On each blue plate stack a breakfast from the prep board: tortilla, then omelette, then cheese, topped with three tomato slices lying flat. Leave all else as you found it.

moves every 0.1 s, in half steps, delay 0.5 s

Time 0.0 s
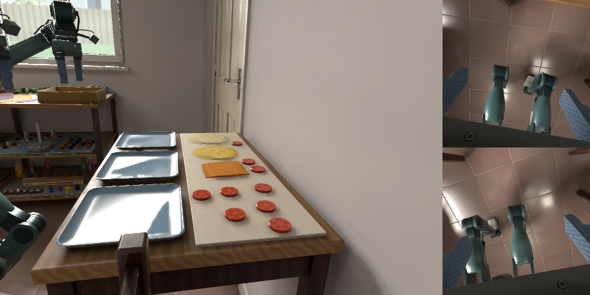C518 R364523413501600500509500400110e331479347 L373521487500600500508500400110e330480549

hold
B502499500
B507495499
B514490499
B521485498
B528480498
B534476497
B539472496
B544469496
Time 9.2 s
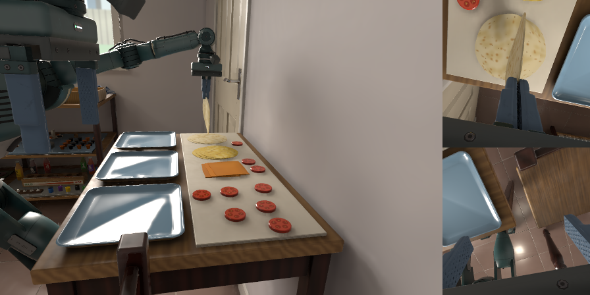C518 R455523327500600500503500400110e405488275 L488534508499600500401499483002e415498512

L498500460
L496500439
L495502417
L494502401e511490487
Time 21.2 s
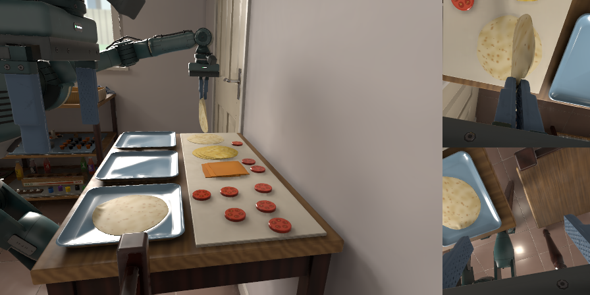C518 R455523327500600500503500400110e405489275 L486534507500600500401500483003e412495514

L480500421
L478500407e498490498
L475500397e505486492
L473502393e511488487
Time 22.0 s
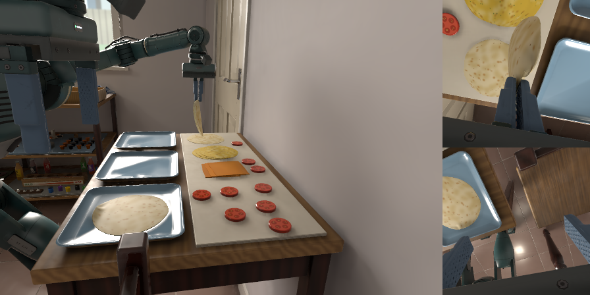C518 R455522327500600500503500400110e405488275 L480535484500600500401500483003e411494514

L473502397e530484463
L470506404e528484463
L466516424
L461526448
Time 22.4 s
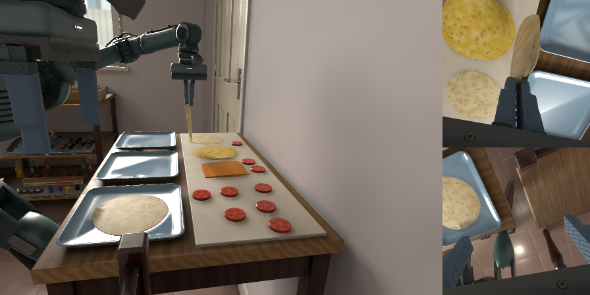C518 R455523327500600500503500400110e405489275 L473535461500600500401500483003e415491509

L453538471
L446544482
L441548490
L437550489
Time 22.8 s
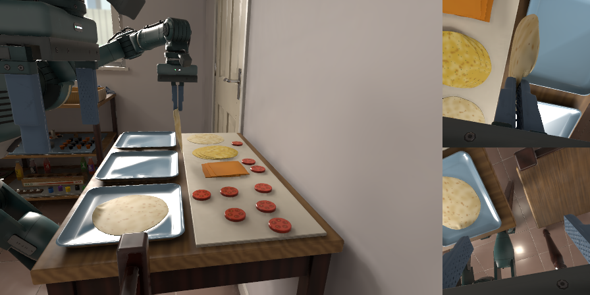C518 R455523327500600500503500400110e405489275 L467537441500600500401500483003e421488502

L439554489e493510513
L443556490
L447560490
L447562490
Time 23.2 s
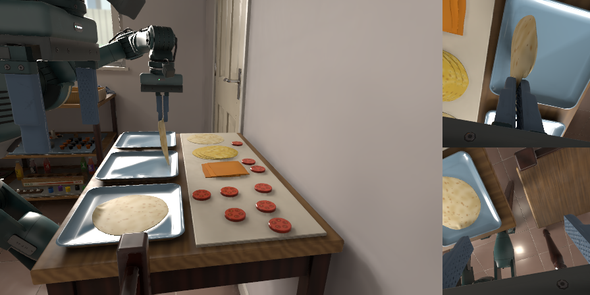C518 R455523327500600500503500400110e405489275 L457544437500600500401500483003e420490504

L451560491
L453554491
L455548491e511512495
L459540492
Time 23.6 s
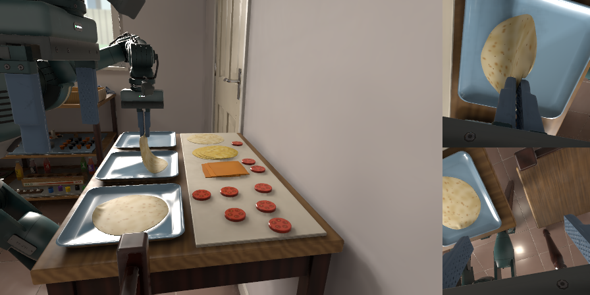C518 R455523327500600500503500400110e405489275 L444556435500600500401500483003e420493506

L472530495
L484520498500500500513
L494508499
hold
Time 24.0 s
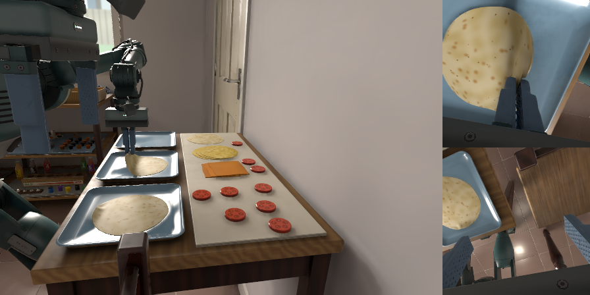C518 R455523327500600500503500400110e405488275 L434569433500600500401500483003e422497506

L500498500
hold
hold
hold
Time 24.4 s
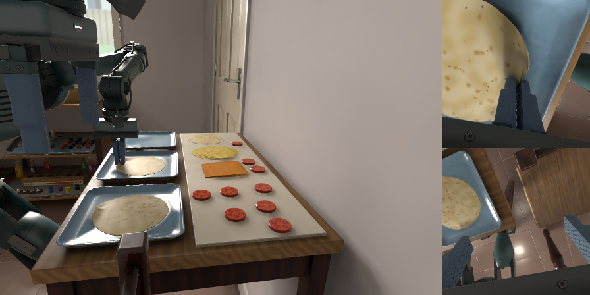C518 R455523327500600500503500400110e405488275 L429574432500600500401500483009e423499505

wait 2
L502482500
L505466507500500500507
L517464530
L532472556
L546484579
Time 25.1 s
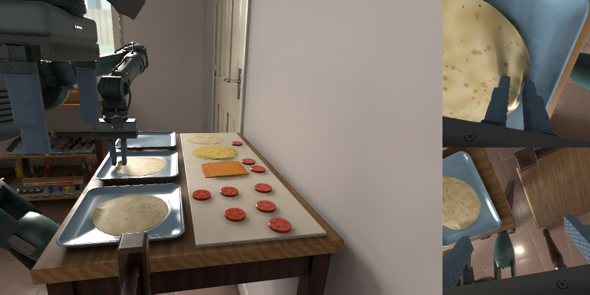C518 R455523327500600500503500400110e405488275 L428574432500600500401500483016e423499505

L555492592e432518555
L558498599e435518547
L560498601500500498500e442518536
L558498601
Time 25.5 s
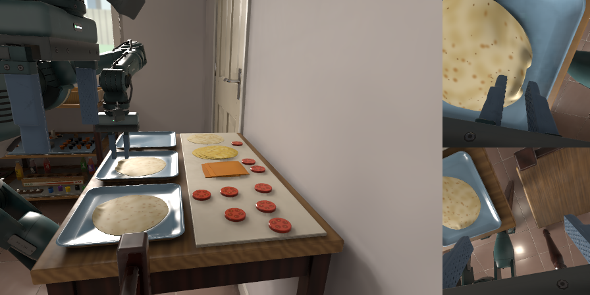C518 R455523327500600500503500400110e405488275 L431568436500600500401500483023e416498511

L558498601502500498500
L558498599
L560498599502500498500
L560498599
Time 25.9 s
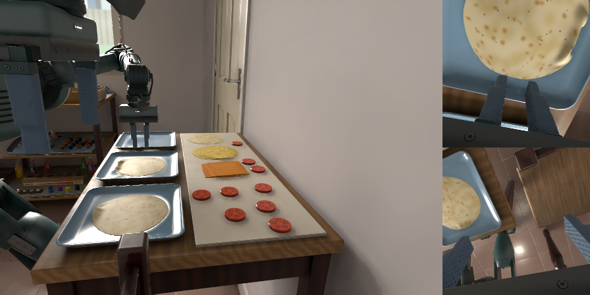C518 R455523327500600500503500400110e405489275 L443566455500600499401500483023e403502521

L558498599
L558496597e502494498
L555496590500500498500
L543496569
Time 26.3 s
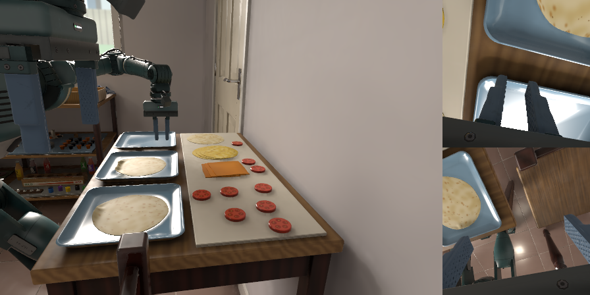C518 R455523327500600500503500400110e405489275 L455566477501600500401501483023e396506525

L527500545502500498500
L516500522
hold
hold
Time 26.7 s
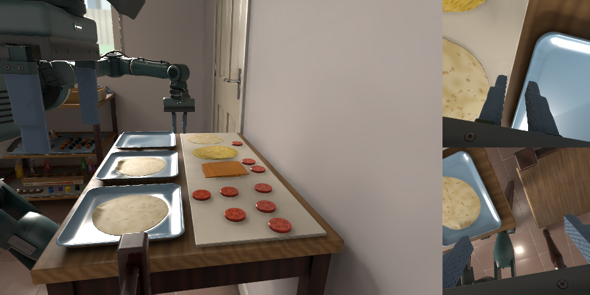C518 R455523327500600500503500400110e405489275 L469565500501600499401501483023e397506525

hold
L500510498
L500522498
L498538498
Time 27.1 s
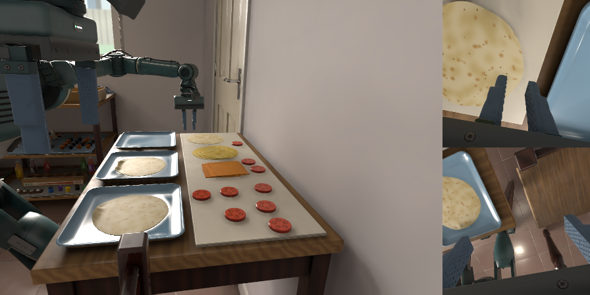C518 R455523327500600500503500400110e405489275 L473565506502600500401502483023e398506524

L498546498
L498540500
L498526500
hold
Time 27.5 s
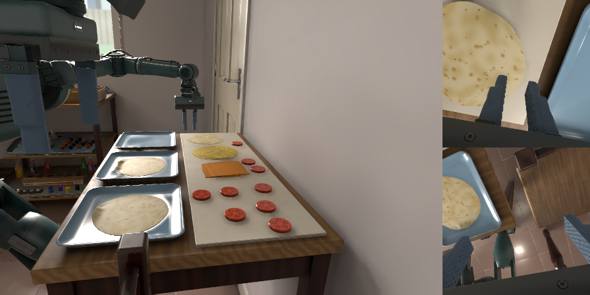C518 R455523327500600500503500400110e405489275 L473566506502600500401502483023e398507524

hold
L500506500
hold
L500506500500500500488
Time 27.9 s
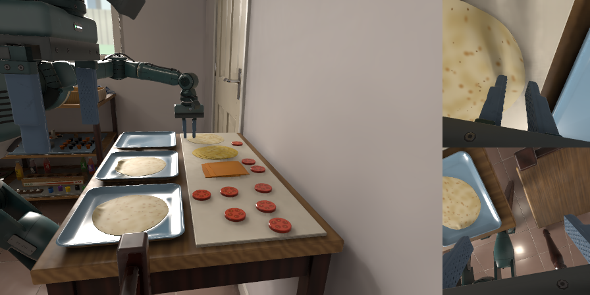C518 R455523327500600500503500400110e405489275 L473575506502600500401502483023e399509524

L504504500
L506504501500500502490
L506504501500500502494
L508504503500500502495
L506504503
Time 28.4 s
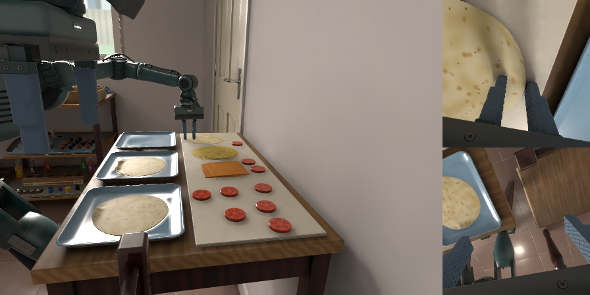C518 R455523327500600500503500400110e405489275 L473575506503600500401503483023e399509524

L506504501
hold
L502502500
L502494502
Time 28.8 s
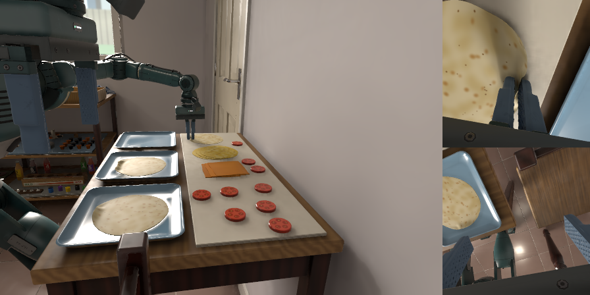C518 R455523327500600500503500400110e405489275 L474574506503600501401503483004e400509524

L506480503
L514454501
L520434502e517470488
L526422505500500502500e524466482
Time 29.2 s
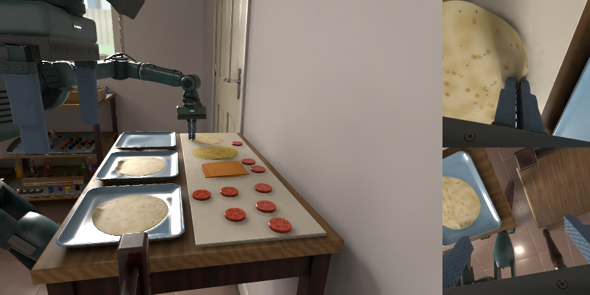C518 R455523327500600500503500400110e405489275 L475574506502600500401502483004e401509523

L526416505500500504500
L520414504
L512414501
L506416501
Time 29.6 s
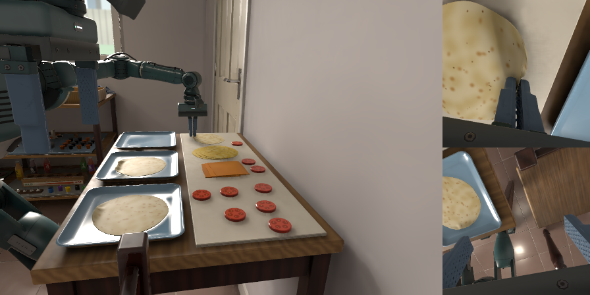C518 R455523327500600500503500400110e405489275 L478566506502600500401502483004e403506522

L502424500
L500444500e505474488
L500466500
L500484500
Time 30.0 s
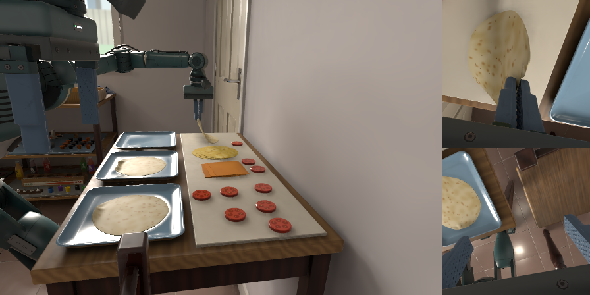C518 R455523327500600500503500400110e405488275 L482550507500600500401500483004e407500518

hold
hold
hold
hold
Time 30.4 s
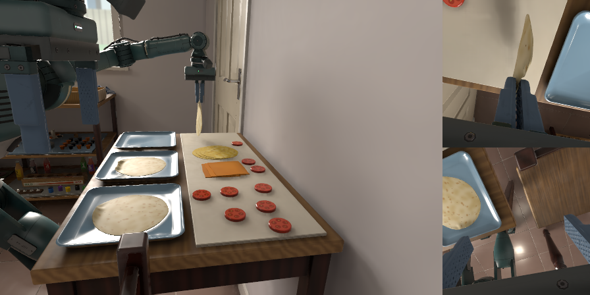C518 R455523327500600500503500400110e405489275 L482535507500600500401500483004e408495516

hold
hold
L490500499
L480502496
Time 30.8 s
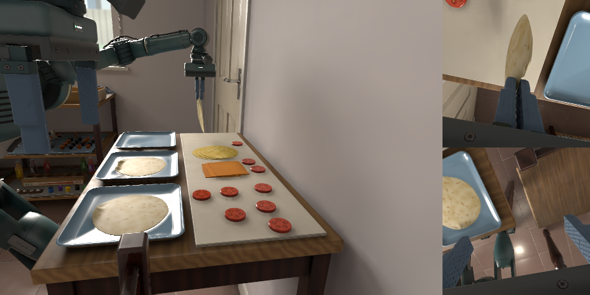C518 R455523327500600500503500400110e405489275 L482535507500600500401500483004e408495516

L461500492
L443500488
L421502486
L405504482498500502500
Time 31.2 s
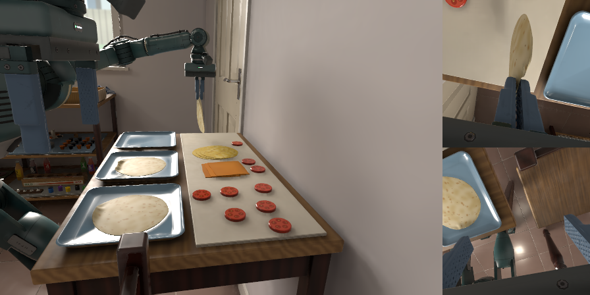C518 R455523327500600500503500400110e405489275 L481535507500600500401500483004e407495516

L403514482e424528534
L409526482
L421538484
L431548487
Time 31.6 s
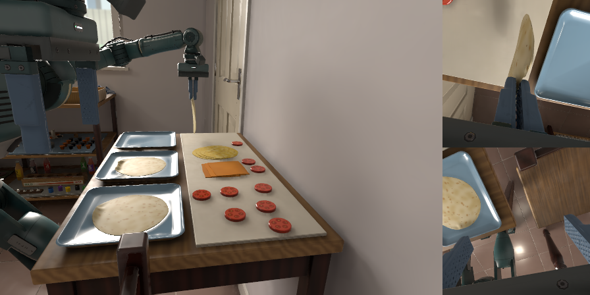C518 R455523327500600500503500400110e405489275 L472535505501600501401501483004e398498523

L435552487
L435552487
L439552487
L441556490500500500500
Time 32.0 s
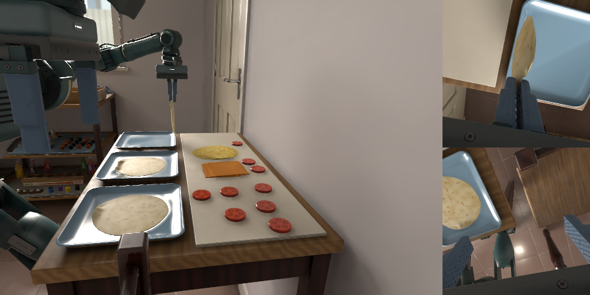C518 R455523327500600500503500400110e405489275 L451540501500600500401500483004e383505529

L445562490
L449562491
L451560491
L453556491e451536491
